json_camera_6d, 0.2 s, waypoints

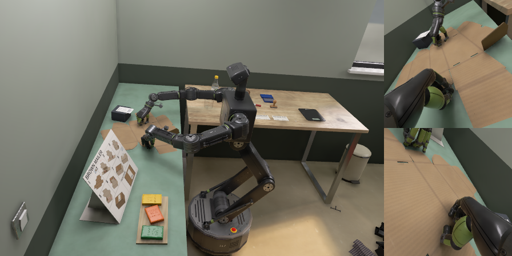R -365 -20 2226, -11 86 49, -64 32 -70, 12, tips 17 28 106, 17 66 108, 6 43 74, -10 40 66, -21 39 60. L -268 124 1965, 5 82 57, 49 48 -73, 0, tips 15 -46 121, 23 -54 126, 3 -46 123, -12 -49 120, -28 -89 109. Base. Camera 1130, 9 -86 -50
{"right": {"position": [-0.365, -0.020, 2.226], "rotation": [0.762, 0.389, -0.517, -0.638, 0.317, -0.702], "gripper": 0.012, "thumb": [0.017, 0.028, 0.106], "index": [0.017, 0.066, 0.108], "middle": [0.006, 0.043, 0.074], "ring": [-0.010, 0.040, 0.066], "little": [-0.021, 0.039, 0.060]}, "left": {"position": [-0.268, 0.124, 1.965], "rotation": [0.871, -0.316, 0.376, 0.489, 0.479, -0.729], "gripper": 0.000, "thumb": [0.015, -0.046, 0.121], "index": [0.023, -0.054, 0.126], "middle": [0.003, -0.046, 0.123], "ring": [-0.012, -0.049, 0.120], "little": [-0.028, -0.089, 0.109]}, "base": [0.000, 0.000, 0.000]}

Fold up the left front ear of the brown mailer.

{"right": {"position": [-0.365, -0.009, 2.234], "rotation": [0.758, 0.396, -0.519, -0.644, 0.329, -0.691], "gripper": 0.015, "thumb": [0.018, 0.027, 0.107], "index": [0.016, 0.070, 0.112], "middle": [0.006, 0.043, 0.074], "ring": [-0.010, 0.040, 0.066], "little": [-0.022, 0.040, 0.060]}, "left": {"position": [-0.268, 0.135, 1.968], "rotation": [0.870, -0.310, 0.383, 0.490, 0.467, -0.736], "gripper": 0.000, "thumb": [0.013, -0.044, 0.122], "index": [0.023, -0.054, 0.127], "middle": [0.002, -0.051, 0.126], "ring": [-0.013, -0.051, 0.121], "little": [-0.027, -0.090, 0.109]}, "base": [0.000, 0.000, 0.000]}
